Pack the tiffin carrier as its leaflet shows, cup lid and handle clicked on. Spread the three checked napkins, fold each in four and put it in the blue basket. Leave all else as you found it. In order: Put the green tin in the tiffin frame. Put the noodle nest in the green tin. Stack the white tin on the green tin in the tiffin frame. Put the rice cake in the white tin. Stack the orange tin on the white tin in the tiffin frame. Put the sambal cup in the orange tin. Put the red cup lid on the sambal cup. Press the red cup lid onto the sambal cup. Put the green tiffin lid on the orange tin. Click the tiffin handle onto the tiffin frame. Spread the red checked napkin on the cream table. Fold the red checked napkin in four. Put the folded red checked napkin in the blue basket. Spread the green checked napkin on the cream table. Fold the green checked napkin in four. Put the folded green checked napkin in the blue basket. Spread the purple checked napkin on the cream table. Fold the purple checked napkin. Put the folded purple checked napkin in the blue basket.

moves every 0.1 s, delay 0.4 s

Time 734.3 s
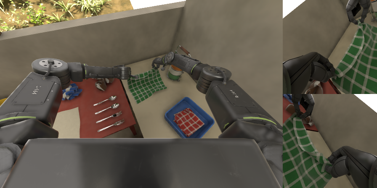C560 R523643395495599513428487568000t514536602i519548605m505546604r492536547l482535543e565575309 L471643374495599513497513401000t514461602i520456604m506454605r491464547l482465543e415566309 E500560

R495495509505503503500 L496495510506498502500
R495494510506503503500 L496495511506497502500
R494494511506503503500 L495495511507497502500
R495494511507503503500 L495495511507497502500
R494494510507503504500 L495495511507497502500
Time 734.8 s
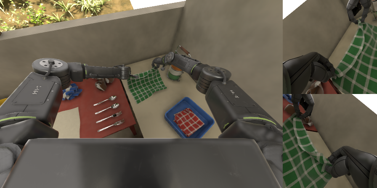C560 R523642397493598516429484569000t514536602i519548605m505546604r492536547l482535543e564576309 L470642376494599515498515401000t514461602i520456604m506454605r491464547l482465543e416566309 E500560

R495495509506503503500 L495495511507497502500
R497496506505503502500t500512495 L496497507505498502500
L498498503
hold
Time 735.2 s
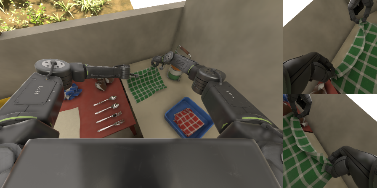C560 R521641402490597523432477570000t514536602i519548605m505546604r492536547l482535543e560578309 L469640380491597523501523403000t514461602i520456604m506454605r491464547l482465543e417567310 E500560

hold
hold
L500499499
hold
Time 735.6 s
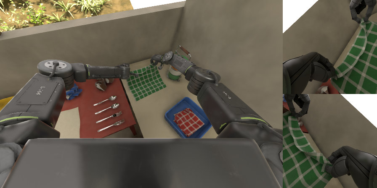C560 R520640405488595528435472570000t514536602i519548605m505546604r492536547l482535543e558579309 L468640383489596527502528404000t515461602i520456604m506454605r491464547l482465543e418568310 E500560

R500498496
hold
hold
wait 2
R500497497
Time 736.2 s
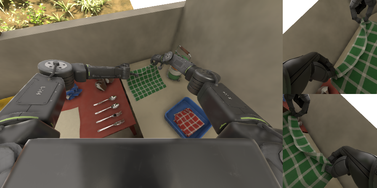C560 R520640404488595528435471570000t514536602i519548605m505546604r492536547l482535543e558579309 L468640383489596527502528404000t515461602i520456604m506454605r491464547l482465543e418568310 E500560

Re501501502 L500498499e501500502
Re506502502 Le500502502
Re510504503 Le498505502
Re512506503 Le496508501
Re512507503 Le495509501
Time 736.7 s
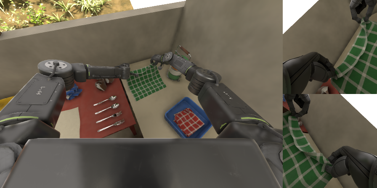C560 R520640404488595528435471570000t514536602i519548605m505546604r492536547l482535543e559579309 L468640383489595527502528404000t515461602i520456604m506454605r491464547l482465543e418568310 E500560

Re511507503 Le495510501
Re510507503 Le496510501
Re508507503 L500499499e496510501
Re506507502 L500500499e497509501
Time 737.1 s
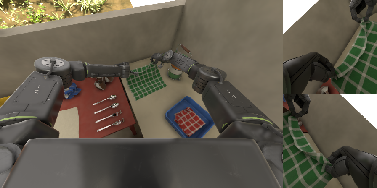C560 R520635404489595528435471570000t514536602i519548605m505546604r492536547l482535543e563575310 L468635383489595528502528404000t515461602i520456604m506454605r491464547l482465543e416565310 E500560

R500499498e503506502 Le499507501
R500499498e500504501
Re498503501
hold
